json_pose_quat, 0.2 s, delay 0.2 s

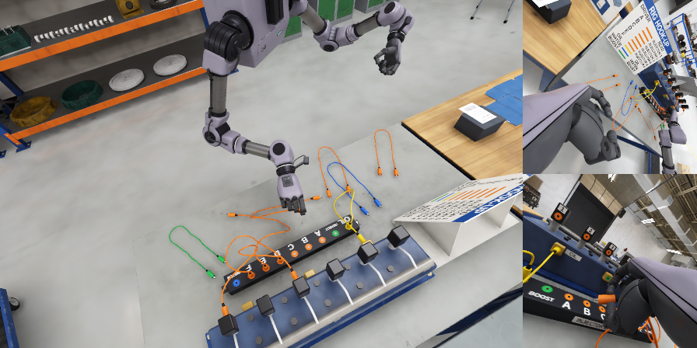R 431 -476 124, 36 -39 -85, 53 -66 53, 2, tips 12 33 108, 22 55 109, 5 45 62, -12 43 55, -28 40 51. L 454 201 273, -48 -86 -18, -68 23 70, 12, tips 15 -27 108, 23 -66 109, 5 -43 74, -11 -40 66, -27 -37 59. Base. Camera 622 -837 893, -41 46 -79, 84 52 -13
{"right": {"position": [0.431, -0.476, 0.124], "rotation": [0.255, 0.905, 0.322, 0.108], "gripper": 0.002, "thumb": [0.012, 0.033, 0.108], "index": [0.022, 0.055, 0.109], "middle": [0.005, 0.045, 0.062], "ring": [-0.012, 0.043, 0.055], "little": [-0.028, 0.040, 0.051]}, "left": {"position": [0.454, 0.201, 0.273], "rotation": [0.633, 0.615, -0.463, 0.084], "gripper": 0.012, "thumb": [0.015, -0.027, 0.108], "index": [0.023, -0.066, 0.109], "middle": [0.005, -0.043, 0.074], "ring": [-0.011, -0.040, 0.066], "little": [-0.027, -0.037, 0.059]}, "base": [0.000, 0.000, 0.000]}

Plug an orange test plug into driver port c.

{"right": {"position": [0.446, -0.525, 0.142], "rotation": [0.394, 0.758, 0.518, -0.055], "gripper": 0.000, "thumb": [0.017, 0.046, 0.102], "index": [0.021, 0.043, 0.102], "middle": [0.005, 0.046, 0.062], "little": [-0.027, 0.040, 0.051]}, "left": {"thumb": [0.016, -0.028, 0.108], "index": [0.022, -0.066, 0.109], "middle": [0.005, -0.043, 0.073], "ring": [-0.011, -0.040, 0.065], "little": [-0.027, -0.037, 0.060]}}
